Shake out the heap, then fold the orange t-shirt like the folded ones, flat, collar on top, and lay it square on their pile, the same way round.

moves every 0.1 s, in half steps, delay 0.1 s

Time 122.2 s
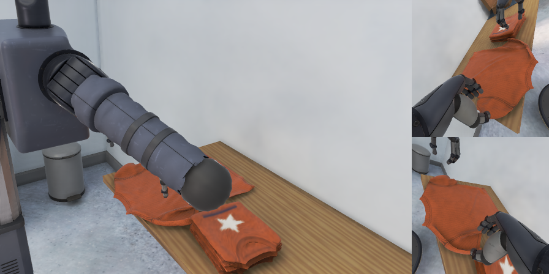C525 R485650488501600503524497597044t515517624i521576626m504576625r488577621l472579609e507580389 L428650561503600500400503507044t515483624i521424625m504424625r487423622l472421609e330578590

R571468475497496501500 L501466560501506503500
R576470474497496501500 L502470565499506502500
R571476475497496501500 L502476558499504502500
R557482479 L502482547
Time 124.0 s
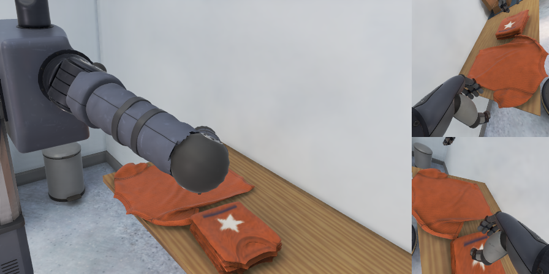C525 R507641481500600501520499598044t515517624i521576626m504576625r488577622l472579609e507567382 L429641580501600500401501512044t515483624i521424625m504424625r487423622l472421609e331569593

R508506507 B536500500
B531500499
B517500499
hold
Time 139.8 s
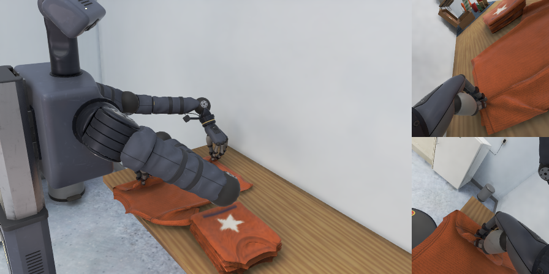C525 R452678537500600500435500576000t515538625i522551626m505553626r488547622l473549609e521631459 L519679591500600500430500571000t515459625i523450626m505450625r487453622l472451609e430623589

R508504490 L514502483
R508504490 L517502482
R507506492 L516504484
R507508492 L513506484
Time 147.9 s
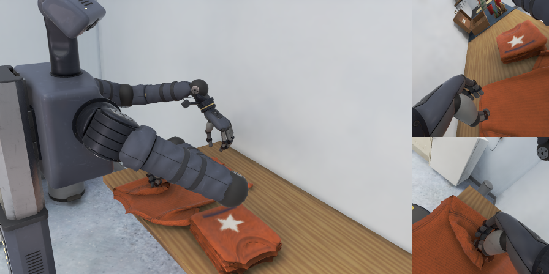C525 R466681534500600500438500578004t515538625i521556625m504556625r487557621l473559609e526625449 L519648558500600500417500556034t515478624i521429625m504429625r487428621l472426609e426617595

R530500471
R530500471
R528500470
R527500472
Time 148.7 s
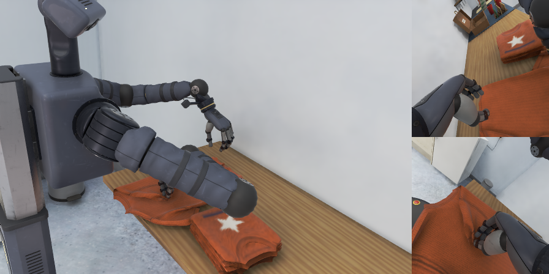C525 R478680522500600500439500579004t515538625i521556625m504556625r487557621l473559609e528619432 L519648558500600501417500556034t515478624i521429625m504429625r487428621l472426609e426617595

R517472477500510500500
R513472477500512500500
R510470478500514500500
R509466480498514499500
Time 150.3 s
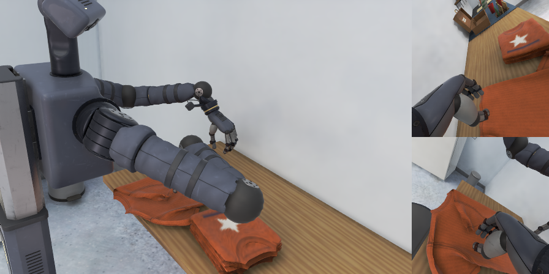C525 R484664508501600500459500591027t515525625i521568625m504567625r487567621l472568610e527609413 L525651556500600500416500555034t515478624i521429625m504429625r487428621l472426609e432618590

R508502473500510500500i500502500 L544524488
R508502473500510500500 L541526488501498498500
R508502473499510502500 L539528487
R506502473500510500500 L538530489500498500500
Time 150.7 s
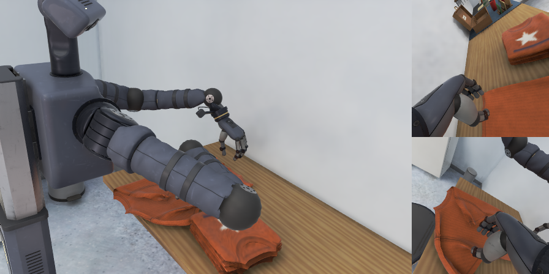C525 R486664502500600500466500594036t515521625i521572625m504572625r487573621l472574610e524607405 L534656553500600501416500554034t515478624i521429625m504429625r487428621l472426609e439618583

R507502474500508500500 L537530491500498500500
R507504474500508500500 L535530490
R507506474500510500500 L534532492501498498500
R507510472500512500500 L534534492501496498500
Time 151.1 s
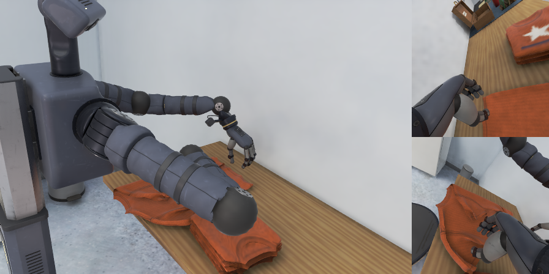C525 R487665497500600500473500596036t515521625i521572625m504572625r487573621l472574610e521604398 L542663551499600500415499553034t515478624i521429625m504429625r487428621l472426609e446618575

R507514472500510500500 L534536492e529488464
R507522472500510500500 L534540492500496500500e531482460
R506530476500510500500 L530542496e530484459
R504536484500510500500 L520542497500496500500e519492465
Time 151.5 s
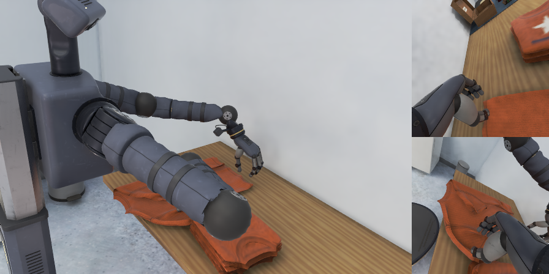C525 R489669490500600500481500598036t515521625i521572625m504572625r487573621l472574610e517602392 L549672549499600500414499551034t515478624i521429625m504429625r487428621l472426609e453615566

R502538492500508500500 L511538501e515498474
R499542497 L503540502e509502475
R500546500 L502540501e507502474
R500542500 L502532501e506502476
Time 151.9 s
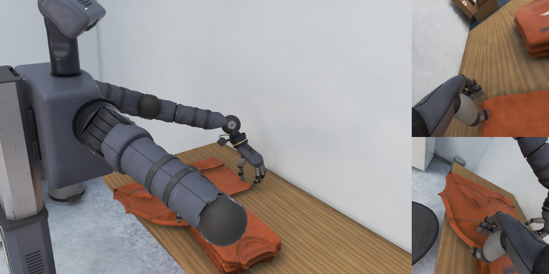C525 R489678489500600500485500599036t515521625i521572625m504572625r487573621l472574610e516606393 L551680550499600500413499550034t515478624i521429625m504429625r487428621l472426609e455615560

R500532500 L502522501e505502482
R500516500 L500510500e501500489
Le498500495
R500502500
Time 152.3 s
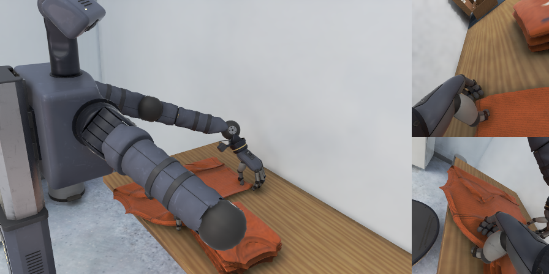C525 R489683489500600501485499599036t515521625i521572625m504572625r487573621l472574610e516607393 L552684549500600501413499550035t515478624i521429625m504429625r487428621l472426609e456615558

hold
hold
R502502501t500506499i500496500m500497500r500496500l500497500 L499506502t500496500i500504500m500504500r500503500l500504500
R501502503t500507499i500495500m500496500r500495500l500496500 L496506503i500505500r500504500l500505500
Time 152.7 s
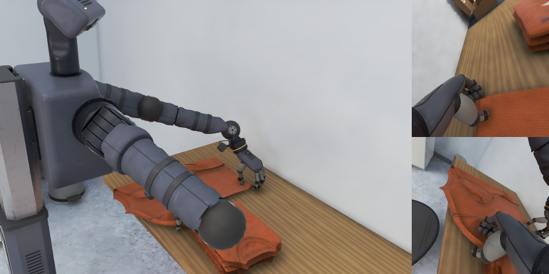C525 R489683489500600501485499599035t515522625i521571625m504571625r487573621l472574610e516608393 L552684549499600501413499550034t515478624i521429625m504429625r487428621l472427609e457615557

R501502503t500506500m500496500r500495500 Li500505500m500505500r500504500l500505500
R501502503t500504500i500495500m500496500r500495500l500495500 L495506504t500496500i500505500m500505500r500504500l500505500
R502502505t500503500i500495500m500496500r500495500l500495500 Lt500496500i500505500r500504500l500505500
R502502505t500504500i500495500m500496500r500495500l500495500 L496506503i500505500m500505500r500504500l500505500
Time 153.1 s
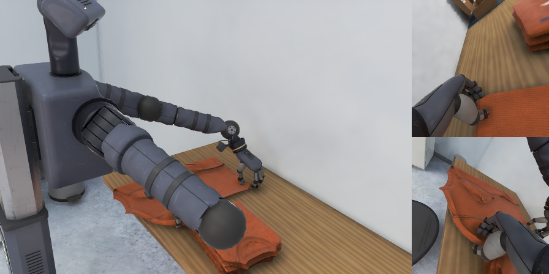C525 R489683490500600501485499599022t515528624i521566625m504566625r487566621l472568610e517608394 L551684550499600501413499550024t515474624i521436626m504435625r487434621l472434609e456615559

R502502505i500495500m500496500r500495500l500494500 L494506503t500496500i500506500m500505500r500504500l500506500
Rt500503500i500495500m500496500r500495500l500494500 L494506503t500496500i500506500m500505500r500504500l500506500
R502502505t500504500i500494500m500496500r500495500l500494500 L495506504t500496500i500506500m500505500r500504500l500506500
Ri500494500m500496500r500495500l501494500 L496506503t500496500i500506500m500505500r500504500l501506500
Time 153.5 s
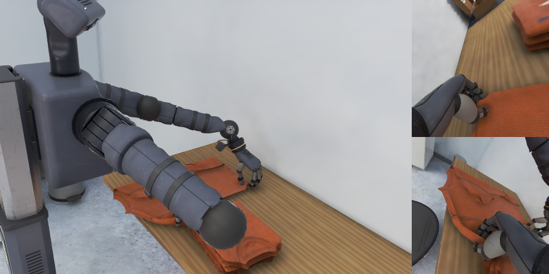C525 R489683491500600501485499599013t515532624i521560626m504561625r487560622l472561610e517609395 L550683550499600501413499550013t515470624i521443626m504441625r487439621l472441609e454616561

R501502503t500504500i500494500m500496500r500495500l501494500 Lt500496500i500506500m500505500r500504500l501506500
Rt499504500i500494499m500496500r500495500l500494500 L497506501t500496500i500506499m500505500r500504500l500506500
Rt499504500i500493499m500496500r500495500l500494499 Lt500495500i500507499m500505500r500504500l500506500
Rt500505500i500494499m500496500r500495500l500494499 Lt500495500m500505500r500504500
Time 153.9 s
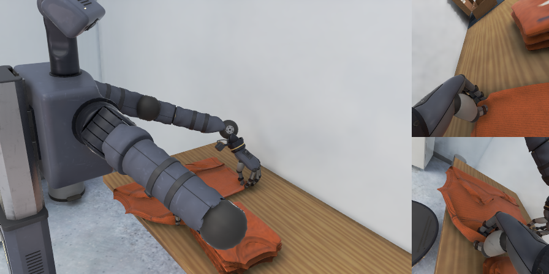C525 R489683491500600501485499599003t515536624i521553625m504557625r487554622l472554610e517609395 L550683551499600501413499550004t515468624i521450625m504447625r487444621l472448610e454616562

Rt500505500i500495500m500496500r500495500l500495500 Lt500494500i500504499m500505500r500504500
R503502499t500506500i500495499m500495500r500495500 Lt500497500i500501500m500501500r500506500
Rt500508499m500495500 Lt501484495i499507497m500504498r500507500
Rt500506499m500495500 Lt503472489i498514494m500507496
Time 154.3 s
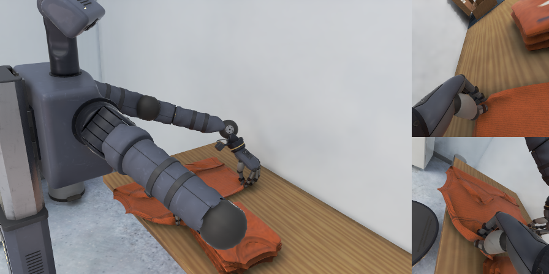C525 R489683491501600501485499599000t515538626i521552626m504553626r487548622l472549610e517609395 L550683551499600501413499550001t515466625i521451625m504450626r487450622l472451610e454616562

Rt500504498i500498499m500494499 Lt504464484i498519491m501510495
Rt501513496i499493498m500497498
Rt502526490i498487495m501494496
Rt504536483i498481492m501492495 Lt504465483m500511494
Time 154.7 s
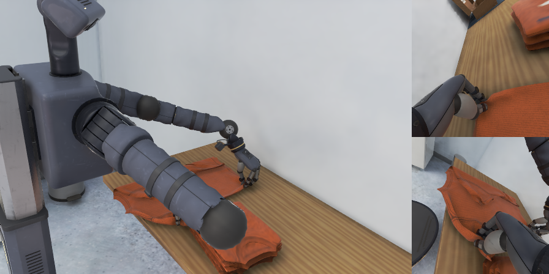C525 R489683491501600501485500599000t515539625i521552626m504551626r487547622l472549610e517609395 L550683550500600501413499550000t515465625i521451625m506450626r487453621l472451610e454616562

R500498504t505537482i498480491m501491495 L498504503i498520490
R496490507500498500500i499480491 L496500507
R490480513500494500500 L492494510500502500500
R486474517500494500500 L491486511500504500500
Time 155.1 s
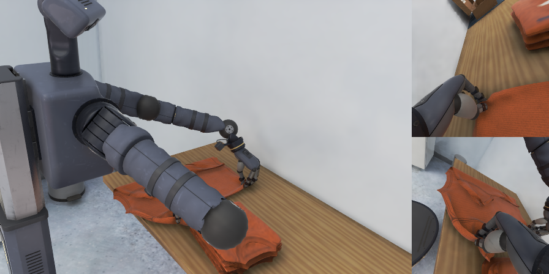C525 R488681492501600500483500599000t514540625i521551626m504551625r487547622l472549610e518609396 L549683551499600501413499550000t516464625i521450626m509450626r487453621l472451610e453617565

R485472519500494500500 L490482513
R485472519500494500500 L490482513498502499500
R485474519500494500500 L489486515498504499500
R484476521500494500500 L490486513500504500500
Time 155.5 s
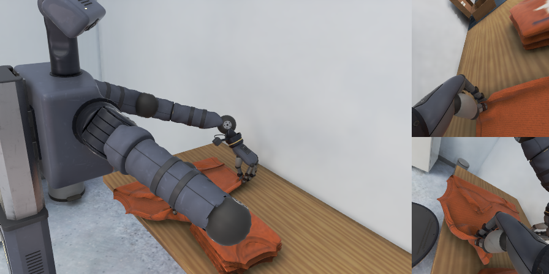C525 R485675496501600500479500598000t514540625i521551626m504551625r487547622l472549610e520610400 L547679554500600500415500552000t516464625i521450626m508450626r487453621l472451610e451616569

R484478521500494500500 L489486515500504500500
R481480522500492500500 L488488514500504500500
R480480523500492500500 L487488516e489490524
R482480524500494500500 L489488517500504500500
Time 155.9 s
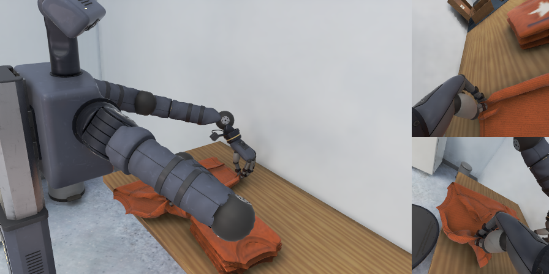C525 R481671501501600500474500596000t514541625i521551626m504551625r487547622l472549610e523613407 L545677557500600500416500554000t516464625i521450626m508450626r487453621l472451610e448615574

R482482524500494500500e516502541 L488488518
R479484525500492500500e516506541 L487490516500504500500
R481486522500494500500 L488492514
R486490517499496502500 L491494511499502502500
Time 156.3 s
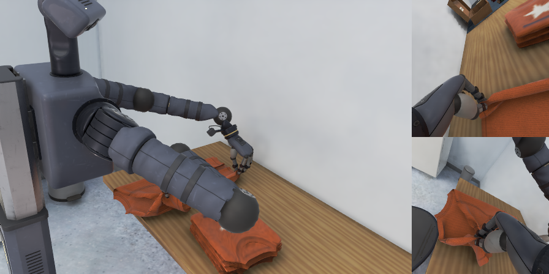C525 R477667506501600500469500595000t514541625i521551626m504551625r487547622l472549610e526614415 L542675561500600501417500556000t516464625i521450626m508450626r487453621l472451610e446614578

R492496510 L496496507
L499498502
R498500499
hold
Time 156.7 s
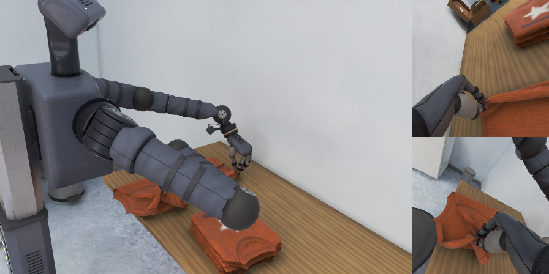C525 R476667508500600500468500595000t514541625i521551626m504551625r487547622l472549610e526615417 L542674562500600500418499557000t516464625i521450626m508450626r487453621l472451610e446614578

hold
hold
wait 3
R494500506501494498500 L495500504501502498500
R489500515501486498500 L493500508
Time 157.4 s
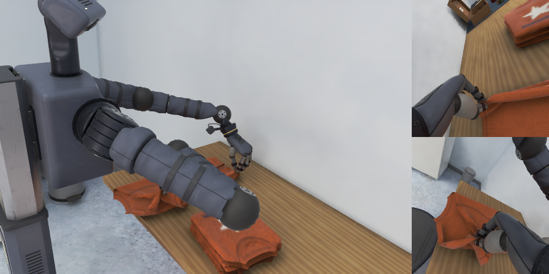C525 R476667508500600500467500594000t514541625i521551626m504551625r487547622l472549610e527615417 L541674562500600501418500557000t516464625i521450626m508450626r487453621l472451610e445614579

R484502521500480500500 L492502514500502500500
R482504524500476500500 L489502515499504502500
R483506523500474500500 L489504515500504500500
R483506523500474500500 L489504515500504500500
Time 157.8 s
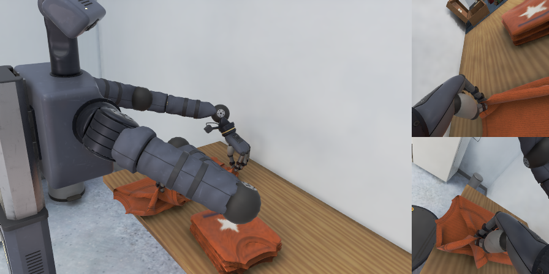C525 R472668513501600500451500587000t514541625i521550626m504551625r487547622l472549610e529616426 L539675565500600501419500559000t516464625i521450626m508450626r487453621l472451610e444614580

R481506522500474500500 L489504515
R481506522500474500500 L490504513500502500500
R484508521500476500500 L490504513500504500500
R485510519500476500500 L490504513500506500500
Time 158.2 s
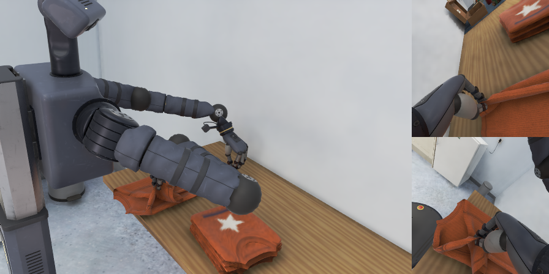C525 R468669517501600500435500576000t513541625i521550626m504551625r487547622l472549610e530616435 L537675568500600501421500561000t516464625i521450626m508450626r487453621l472451610e442615582

R486512517500474500500 L490506513
R486512517500474500500 L491508511500504500500
R486514517500474500500 L491510511500504500500
R487516516500474500500 L491510511500504500500
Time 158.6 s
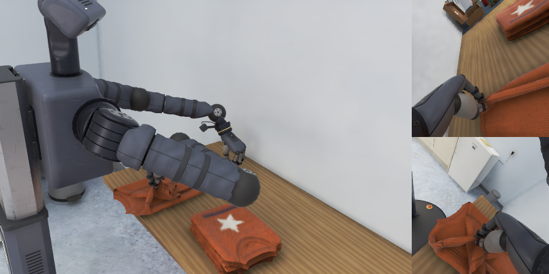C525 R465672521501600500422500562000t513541625i521550626m504551625r487547622l472549610e530617443 L535677571500600501423500564000t516464625i521450626m508450626r487453621l472451610e441616582

R488518514499474502500 L491512511500504500500
R489520515500476500500 L492512510500506500500
R491516511500480500500 L493508508
R493512508500486500500 L497506505500502500500
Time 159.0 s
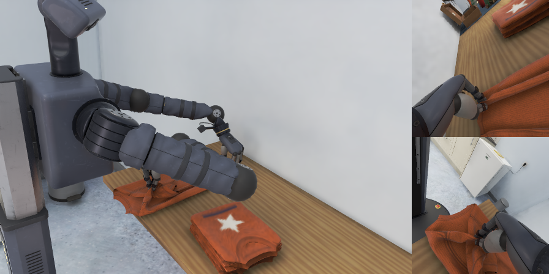C525 R463676524500600500412500547000t513541625i521550626m504551625r487547622l472549610e529618450 L534679573500600500425500566000t516464625i521450626m508450626r487453621l472451610e441617582

hold
R497502501500498500500e502494505
hold
hold
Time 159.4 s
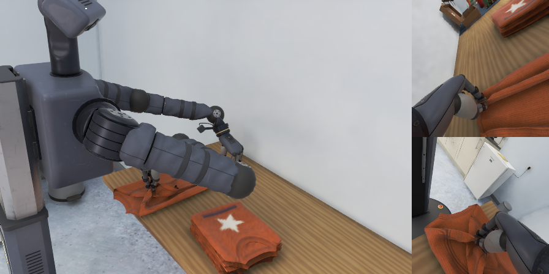C525 R462677525501600500410500545000t513541625i521550626m504551625r487547622l472549610e529618451 L534680573500600500425500566000t516464625i521450626m508450626r487453621l472451610e441617582

R500500500
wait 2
R497500505 L502500497
R492502510500498500500 L506500494
R489504512 L508500490
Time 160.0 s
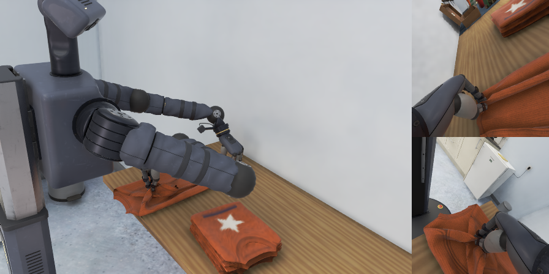C525 R462677526500600500410500544000t513541625i521550626m504551625r487547622l472549610e528618453 L534680572500600500425500566000t516464625i521450626m508450626r487453621l472451610e442617581

R488506514500498500500 L509500489
R488508514500498500500 L509502489
R490510513 L507506492
R492510510 L502508497
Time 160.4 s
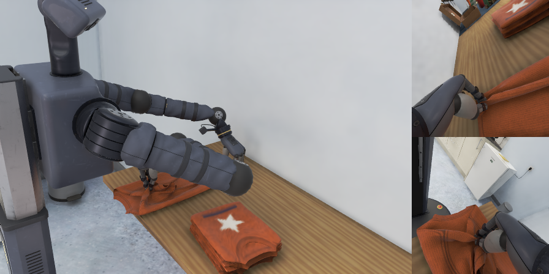C525 R459679528500600500410500543000t513541625i521550626m504551625r487547622l472549610e527620457 L536681570500600501425500566000t516464625i521450626m508450626r487453621l472451610e443617579

R496508507 L501510498
R495504504 L501506498
hold
R500500500
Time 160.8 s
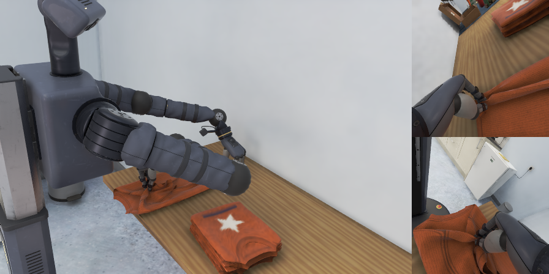C525 R458680530500600500410500543000t513541625i521550626m504551625r487547622l472549610e526621458 L536682570500600500425500566000t516464625i521450626m508450626r487453621l472451610e444618578

hold
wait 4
R497500501t506532484i498482492m500492496r500501500l500501500 L497500501t503468485i498519491m497510495r500499500
R495500504t504518492i499493497m500500498r499508501l498507501 L495500504t502481492i499507497m496501498r499492501l499495500
R494500506t502495498i500512501m500513500r499518501l498517501 L494500506t500501498i500490500m497488500r499482501l498483501
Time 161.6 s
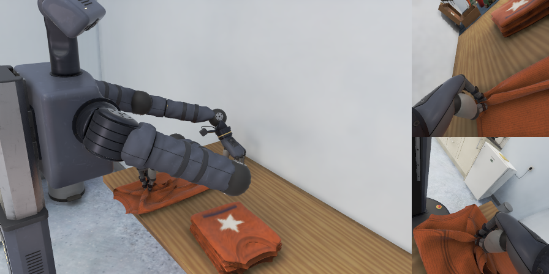C525 R458680530500600500410500543000t513541625i521550626m504551625r487548622l472549610e526621458 L536682570500600501425500566000t516464625i521450626m508450626r487452621l472451610e443618579

R493500508t502482500i500519500m500518501r499521500l500522500 L493500508t500513500i500482501m498484500r500480501l499477500
R495500509t502478500i499519500m500516500r501514499 L493500508t500517500i500479499m498480499r501487500l501482500
R496500507t501482501i500514499m500510500r501508499l502508499 L495500509t500515501m499487499r501491499
R494500506t500494500i500505499r501505500l501504499 L496500507t500506500i500489498m499494499r501495499l501496499
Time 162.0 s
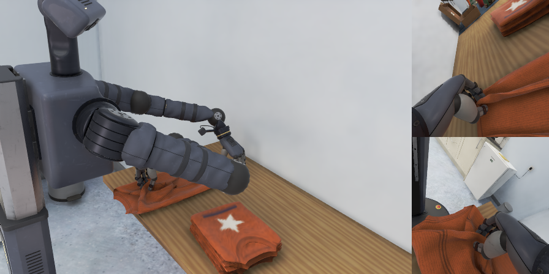C525 R457680531500600500410500543029t515525624i521569626m504569625r487568622l471571610e526621460 L534682572500600501425500566028t515475624i521432626m504432625r487433622l472428610e442618580

R492498510r500503500 L493500508t500501500i500494499m500499500
R487498516 L487498516r500498500
R483498523500504500500 L480498528
R482496524500506500500 L474496534i500503501
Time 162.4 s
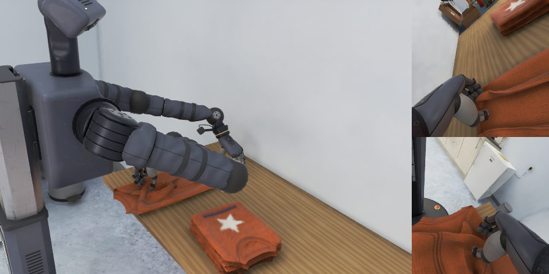C525 R455680534500600500410500543035t515522624i521571625m504571625r487572622l472573609e524622464 L532682575500600501425500566037t515478624i521424624m504428625r488428621l472426609e439618583

R487490523500508500500 L472490530500498500500i500504501e470494534
R494472515500508500500 L473474524500494500500i500504501e463486541
R502454505500510500500 L476458519500490500500t500495500i500500501m500501500r500503500l500503500
R504452500500512500500 L476454514500488500500t501488498i500502499m500503499l500504500
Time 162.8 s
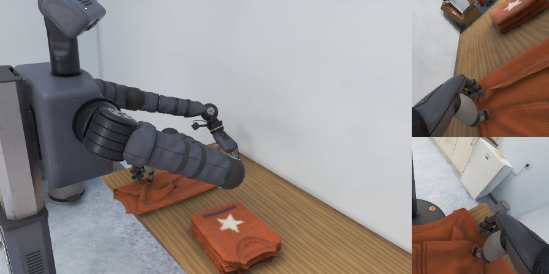C525 R453675538500600500413500549034t515522624i521571625m504572625r487572622l472574609e524620467 L527678581500600501423500564035t515478624i521428625m504428625r487428621l472426609e432616591

R505458498500512500500 L473456515500488500500t501484497i500505499m500505499r500504500
R509462496500512500500 L472460517499486502500t500504501i500501500m500499501r500498500l500498500
R514466492500512500500 L473462519499484502500
R518468487500510500500 L470464520500486500500m500497501
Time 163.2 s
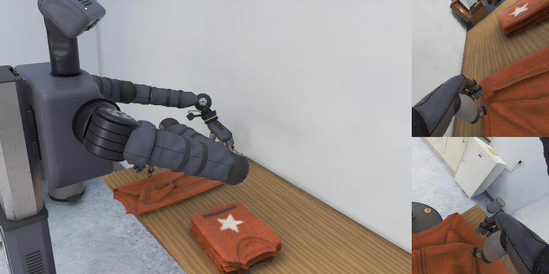C525 R455666538500600500418500557034t515522624i521571625m504572625r487572622l472574609e527616464 L521669584500600501417499556024t516470623i521430625m504431625r487430621l472428609e423613598

R522468485500510500500 L469462522500486500500
R525468480500512500500e518474469 L469464522498486499500
R529470477500512500500 L469466524498484499500
R535474474500512500500 L466468524500484500500
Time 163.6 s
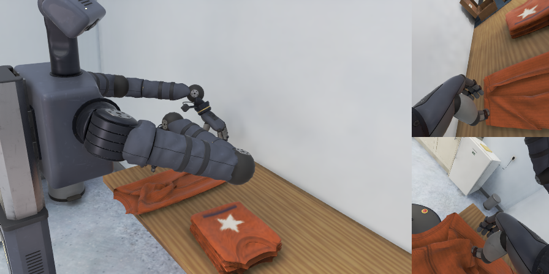C525 R460659534500600500423500563034t515522624i521571625m504572625r487572622l472574609e530612458 L515661589500600500411500546034t515478625i521429625m504429625r487428621l472426609e414609604

R539476471500510500500 L466468524500486500500e461476522
R544476467500510500500 L465470526499486502500
R547478464500512500500 L463472530499486502500
R552482460498512499500 L462472531500486500500
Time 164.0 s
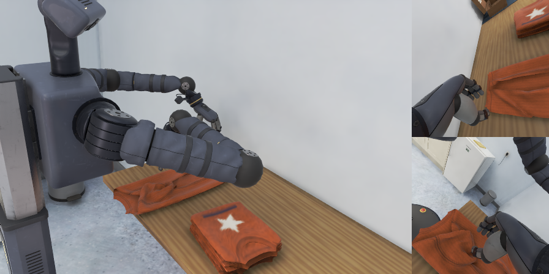C525 R469654527500600500428500570034t515522624i521571625m504572625r487572622l472574609e533608445 L507654595500600500407500536034t515478625i521429625m504429625r487428621l472426609e405605608

R554484457498510499500 L460472530500486500500
R556488453500510500500 L460476530500484500500
R558492454500512500500 L460480530500486500500
R548494458500510500500 L467484527500488500500
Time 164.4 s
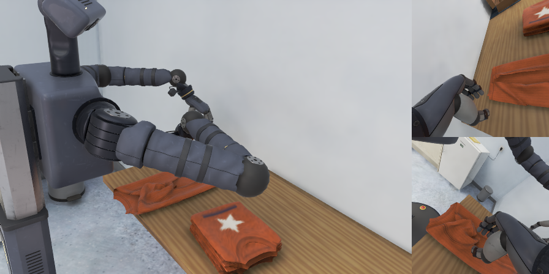C525 R481651518500600501434500575034t515522624i521571625m504572625r487572622l472574609e532604427 L498649602500600500403500525034t515478625i521429625m504429625r487428621l472426609e395602611

R535496469500506500500 L475490520499492502500
R519498486 L487496511499496502500
hold
R502502501 L500500500
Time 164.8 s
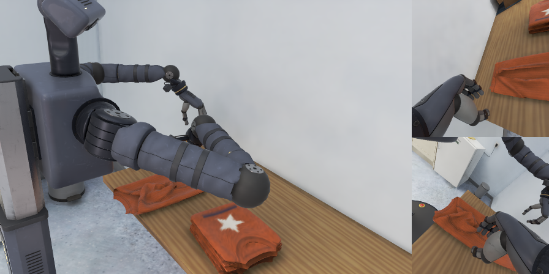C525 R487650512500600501437500578034t515522624i521571625m504572625r487572622l472574609e531602420 L494647605500600500402500520034t515478625i521429625m504429625r487428621l472426609e392601612

hold
hold
hold
R496512503 L500502500500498500500t500503500i500497500m500497500r500497500l500497500
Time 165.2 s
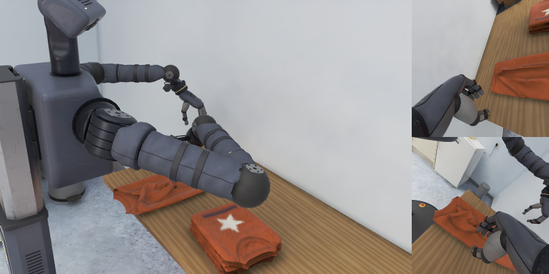C525 R487650512500600500437500578034t515522624i521571625m504572625r487572622l472574609e531602421 L494647605500600500402500520034t515478625i521429625m504429625r487428621l472426609e392601612

R492526507 L503504499500494500500
R490540510500498500500 L505506498500490500500
R489548512e501516519 L508508498501490498500
R487552511500496500500e500520521 L512510495501490498500e507496499
